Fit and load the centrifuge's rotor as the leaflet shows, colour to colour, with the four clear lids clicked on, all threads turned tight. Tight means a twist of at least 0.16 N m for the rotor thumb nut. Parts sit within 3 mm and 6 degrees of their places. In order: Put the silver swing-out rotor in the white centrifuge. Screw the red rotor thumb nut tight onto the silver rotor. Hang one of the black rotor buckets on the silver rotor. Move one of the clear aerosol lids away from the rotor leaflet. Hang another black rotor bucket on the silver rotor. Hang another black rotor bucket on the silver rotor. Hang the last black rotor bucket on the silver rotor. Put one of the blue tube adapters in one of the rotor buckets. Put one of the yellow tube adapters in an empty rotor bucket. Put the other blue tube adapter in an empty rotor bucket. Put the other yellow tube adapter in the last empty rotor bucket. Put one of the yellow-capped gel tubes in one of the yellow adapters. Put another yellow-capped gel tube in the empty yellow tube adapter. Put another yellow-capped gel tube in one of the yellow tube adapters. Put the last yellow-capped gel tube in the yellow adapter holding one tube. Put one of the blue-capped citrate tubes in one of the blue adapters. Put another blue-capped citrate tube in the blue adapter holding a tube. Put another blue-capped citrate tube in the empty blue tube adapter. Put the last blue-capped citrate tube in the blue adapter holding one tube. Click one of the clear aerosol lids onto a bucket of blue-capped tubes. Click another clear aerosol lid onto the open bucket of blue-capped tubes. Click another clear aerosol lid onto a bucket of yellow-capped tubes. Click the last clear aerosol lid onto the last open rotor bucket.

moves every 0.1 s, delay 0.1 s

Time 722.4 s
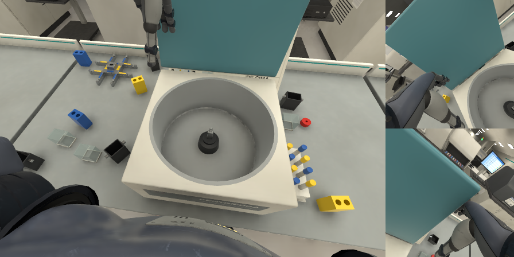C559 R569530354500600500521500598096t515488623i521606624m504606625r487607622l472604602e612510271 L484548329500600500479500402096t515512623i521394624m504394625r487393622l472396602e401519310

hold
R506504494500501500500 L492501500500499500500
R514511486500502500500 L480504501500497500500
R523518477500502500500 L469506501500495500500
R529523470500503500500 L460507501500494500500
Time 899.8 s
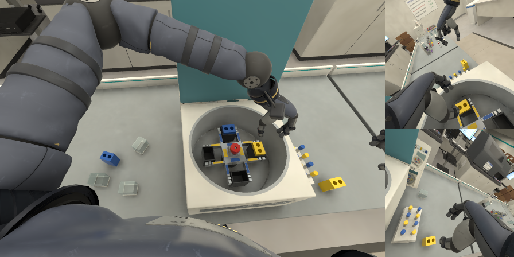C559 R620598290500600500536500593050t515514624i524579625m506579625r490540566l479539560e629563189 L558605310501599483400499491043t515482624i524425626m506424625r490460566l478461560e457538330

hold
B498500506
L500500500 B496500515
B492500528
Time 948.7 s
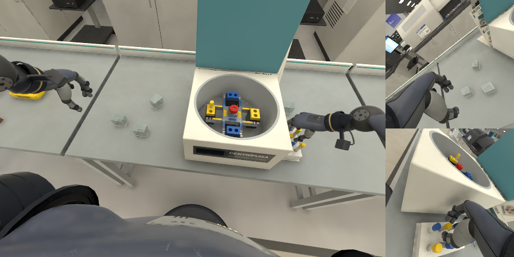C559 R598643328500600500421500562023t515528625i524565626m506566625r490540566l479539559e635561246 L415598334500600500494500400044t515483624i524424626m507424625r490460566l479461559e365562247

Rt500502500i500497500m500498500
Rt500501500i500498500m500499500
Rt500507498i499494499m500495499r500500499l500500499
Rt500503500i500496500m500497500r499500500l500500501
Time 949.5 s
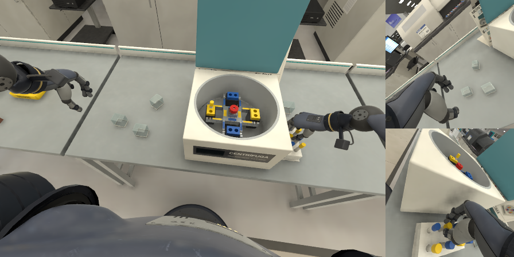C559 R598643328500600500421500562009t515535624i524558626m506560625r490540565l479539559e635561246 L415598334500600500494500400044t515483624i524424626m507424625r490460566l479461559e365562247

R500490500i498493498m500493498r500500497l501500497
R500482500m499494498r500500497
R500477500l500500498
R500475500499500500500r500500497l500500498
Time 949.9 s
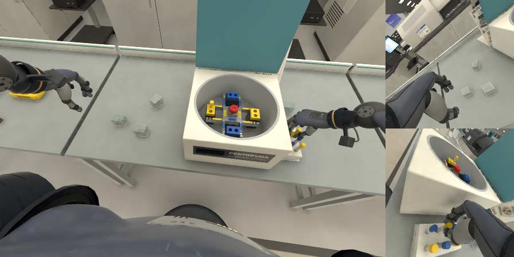C559 R598638328500600500421500562007t515536624i523557626m506559625r490540561l479539555e636560245 L415598334500600500494500400044t515483624i524424626m507424625r490460566l479461559e364562247

R500468500e503485493
R500460500i499493497r500501497l500501498
R499453500
R496448501
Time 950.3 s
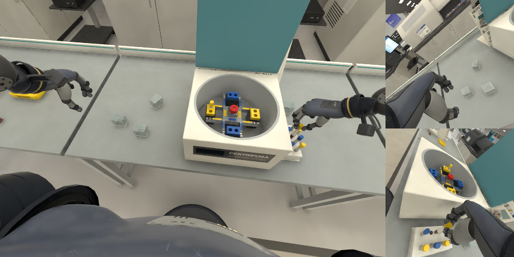C559 R598623328500600500421500562007t515536624i523557625m506559625r490540558l478540553e637554242 L415598334500600500494500400044t515483624i524424626m507424625r490460566l479461559e364562247

R492448504r500501499l500501498
R486450507e498484506
R478453510500499500500
R473457512t501512496r500501499
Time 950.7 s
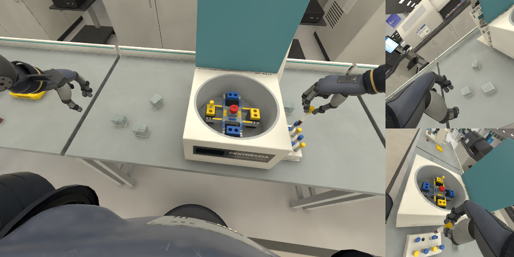C559 R593600330500600500421500562007t515536624i524557625m506559625r490541557l478541551e637548242 L415598335500600500494500400044t515483624i524424626m507424625r490460566l479461559e364562247

R465469515500498500500
R458483518
R455501520500498500500e486493536
R457516520500498500500e486497533
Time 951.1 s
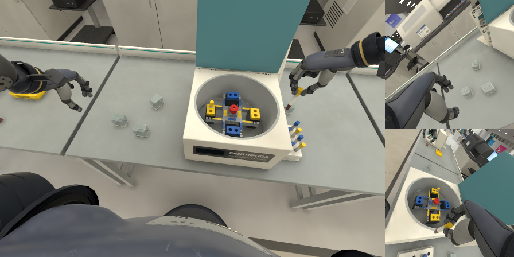C559 R577589337500600500420500560007t515536624i524557625m506559625r490542556l478541551e634544253 L415598335500600500494500400044t515483624i524424626m507424625r490460566l479461559e364562247

R467527515
R479533509500499501500
R491530503
R499523500
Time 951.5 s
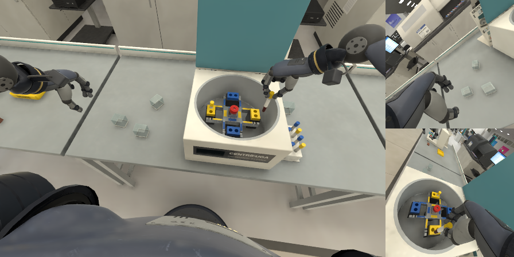C559 R564601343500600499418501558007t515536624i524557625m506559625r490542556l478541551e629545265 L415598334500600500494500400044t515483624i524424626m507424625r490460566l479461559e365562247

R501513500
R500506500
hold
hold
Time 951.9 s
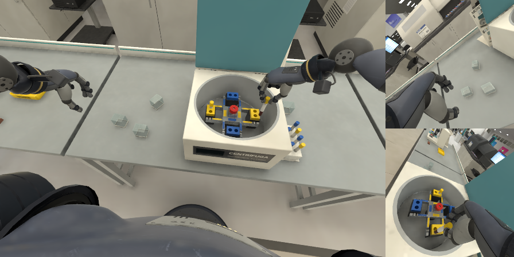C559 R564606343500600499418500558007t515536624i524557625m506559625r490542556l478541551e628549266 L415598334500600500494500400044t515483624i524424626m507424625r490460566l479461559e365562247

hold
hold
R500500500501500500500
R499501500501500501500
R498502500501500501500
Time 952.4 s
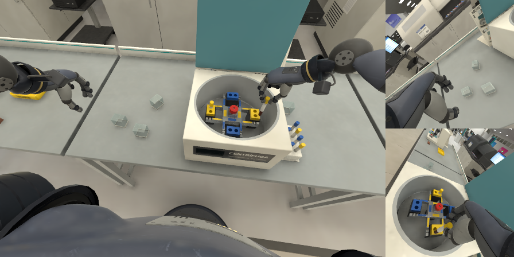C559 R564606343500600500418499558007t515536624i524557625m506559625r490542556l478541551e628549265 L415598334500600500494500400044t515483624i524424626m507424625r490460566l479461559e364562247

R497502501502500501500
R497503501502500502500
R498503501
R499503501501500501500
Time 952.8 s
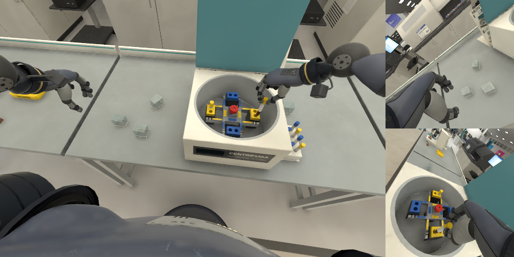C559 R563608344497600502419496558007t515536624i524557625m506559625r490542556l478541551e628550265 L415598334500600500494500400044t515483624i524424626m507424625r490460566l479461559e365562247

R499504500
R500505500
R500505500t502512497m500494497r499501499
R500506500
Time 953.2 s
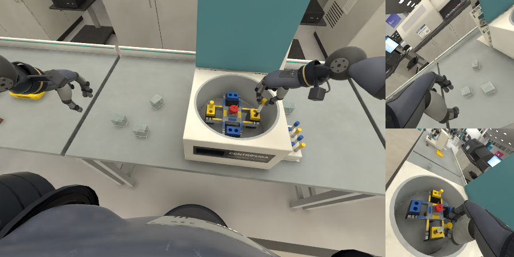C559 R562609344497600503419495558007t515536624i524557625m506559625r490542556l478541551e628551265 L415598334500600500494500400044t515483624i524424626m507424625r490460566l479461559e365562247

R500506500
R500505500e500498501
R500505500
R500505500
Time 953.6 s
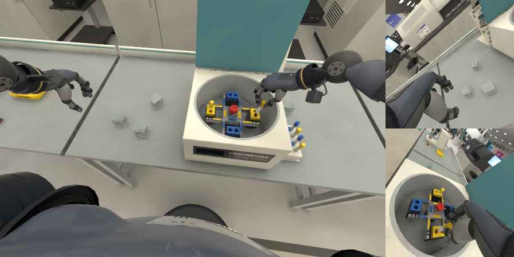C559 R562612344497600503418495558007t515536624i524557625m506558625r490543556l478541551e628551265 L415598334500600500494500400044t515483624i524424626m507424625r490460566l479461559e364562247

R500505499
R500506499
R500506500
R500505500
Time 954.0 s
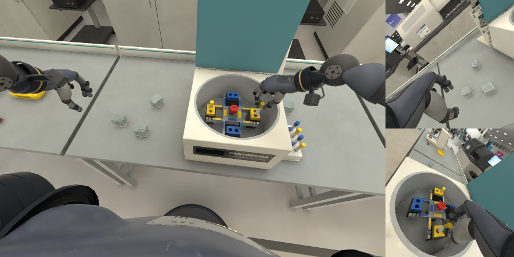C559 R562614344497600503419495558007t515536624i524557625m506558625r490543556l478541551e628552266 L415598334500600500494500400044t515483624i524424626m507424625r490460566l479461559e364562247

R500505500
R500505500
R500505500
R500506500
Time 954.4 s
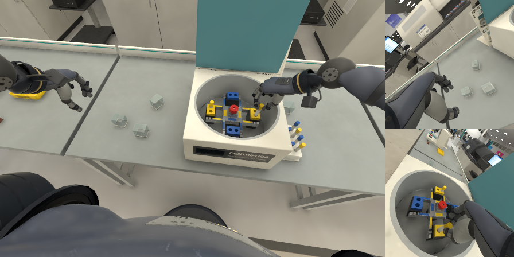C559 R562616344497600503419495558007t515536624i524557625m506558625r489543556l478541551e628553266 L415598334500600500494500400044t515483624i524424626m507424625r490460566l479461559e365562247

R500506500
R500505500
R500505500
R500505499
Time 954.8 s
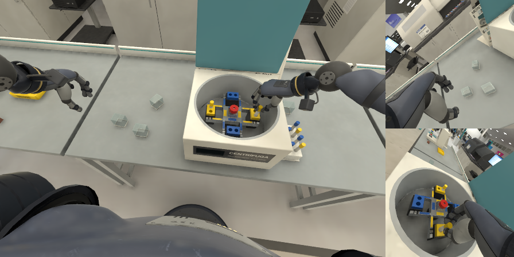C559 R562619344497600503419495558007t515536624i524557625m506558625r490543556l478541551e628554266 L415598334500600500494500400044t515483624i524424626m507424625r490460566l479461559e365562247

R500506499
R500506500
R500505500
R500505500
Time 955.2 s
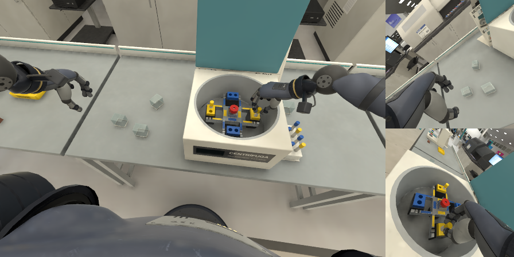C559 R562621344497600503419495558007t515536624i524557625m506558625r489543556l478541551e628555266 L415598334500600500494500400044t515483624i524424626m507424625r490460566l479461559e364562247

R500505500
R500505500
R500506500
R500505500
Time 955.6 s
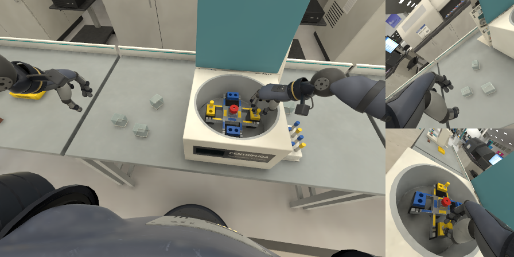C559 R562624344497600503419495558007t515536624i524557625m506558625r489543556l478541551e627556267 L415598334500600500494500400044t515483624i524424626m507424625r490460566l479461559e365562247

hold
hold
R500500499t501506498i499497499m500497499
R500499500t500501500i500499500m500499500
R500498500t500499500i500501500m500501500
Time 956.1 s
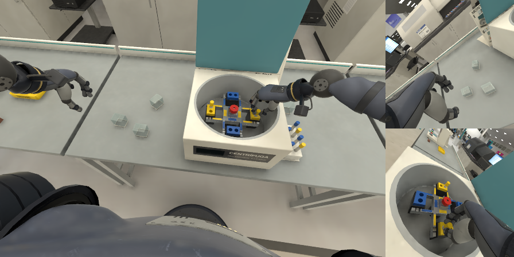C559 R562624344497600503419495558007t515536624i524557625m506559625r489543556l478541551e627557267 L415598335500600500494500400044t515483624i524424626m507424625r490460566l479461559e365562247

R500495500t500498500i500503500m500503500
R500488500500501500500t500497500i500504500m500504500
R501482499500502500500t500491500i500509500m500508500r500499502l500499501e502487498
R502481498500507500500i500508500m500507500r501497503l501498505e504486494
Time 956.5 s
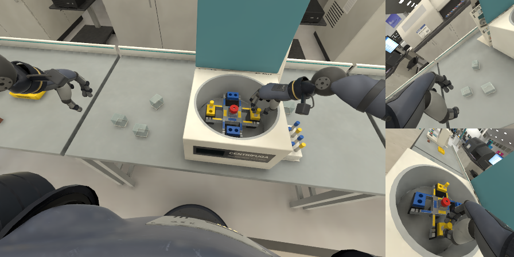C559 R562622344497600503419495558013t515533624i524560625m506562625r489543556l478541551e627555266 L415598334500600500494500400044t515483624i524424626m507424625r490460566l479461559e364562247

R504483497500512500500r500498506l501498505e505488492
R506484496500515500500r500499504l501498504e506487489
R506484496500517500500i500501500l500500504e505486490
R506483496500518499500m501500500r500500502
